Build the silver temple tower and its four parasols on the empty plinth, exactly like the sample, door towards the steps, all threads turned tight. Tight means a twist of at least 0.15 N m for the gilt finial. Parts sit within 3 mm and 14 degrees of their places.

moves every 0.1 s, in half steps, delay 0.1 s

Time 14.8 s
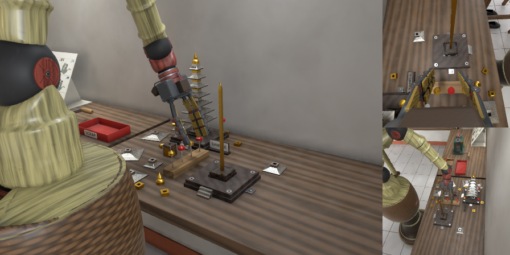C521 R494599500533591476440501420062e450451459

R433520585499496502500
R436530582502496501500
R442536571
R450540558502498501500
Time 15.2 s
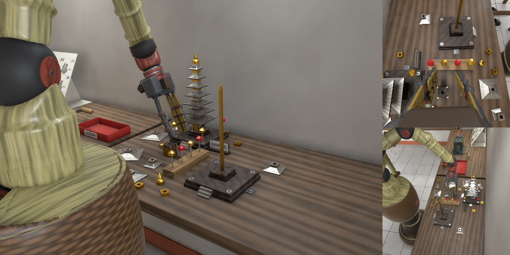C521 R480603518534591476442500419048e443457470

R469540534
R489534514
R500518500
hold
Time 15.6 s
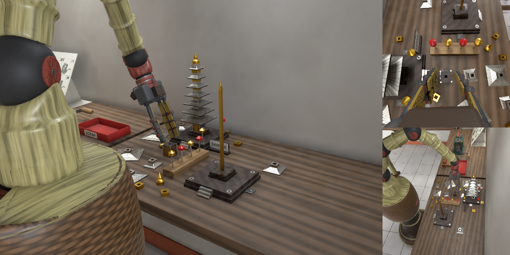C521 R473611527534591476443500418048e440466478

R501496498
hold
R500500500
R498512499502498501500
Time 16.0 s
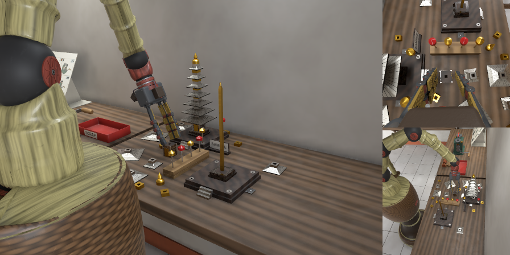C521 R473612527534591476443500418048e440466478

R498526499
R500532497
R501528498500498500460
R501518498502498501460
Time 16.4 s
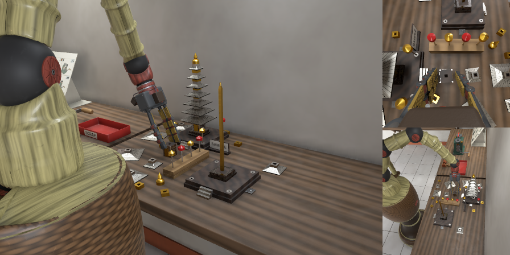C521 R473617527533591477443500418048e441469480

R500506497502498501460
R500498497
hold
R500496497500500500460
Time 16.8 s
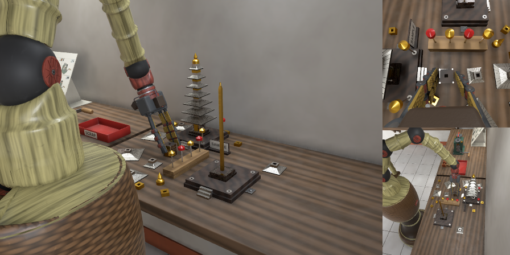C521 R473620527533592478444500417045e441471481

R500496497500500500462
hold
hold
R501476496
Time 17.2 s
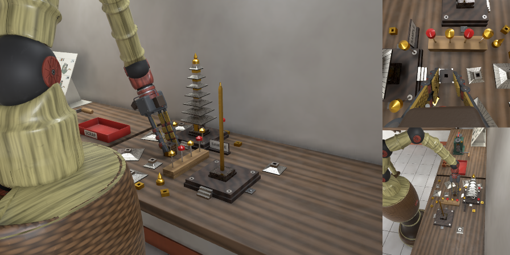C521 R473620528533592478444500417033e441471481

R502452494
R511422486
R522406474500502500500
R530398463
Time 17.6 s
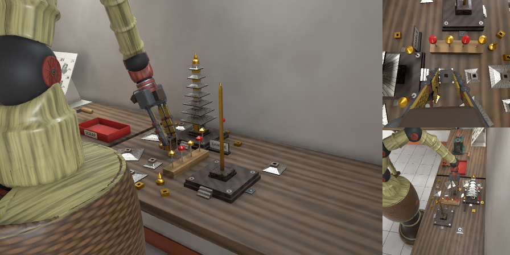C521 R474612527533592478445500417033e441465477

R534400455
R537400455498502499500
R537400455
R537400455497502500500
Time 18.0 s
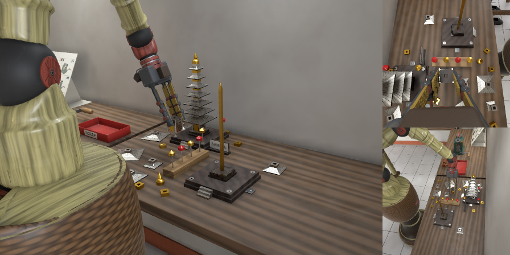C521 R481589518533592479444501417033e442447459

R538400454497502500500
R538398454
R538398454498502499500
R538400454498504499500
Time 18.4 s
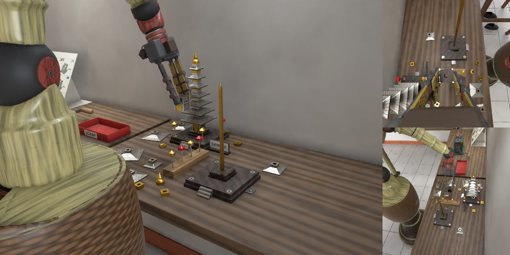C521 R489568509533592478443501418033e442436444

R539400452
R543406447
R547412443
R556428432497502500500
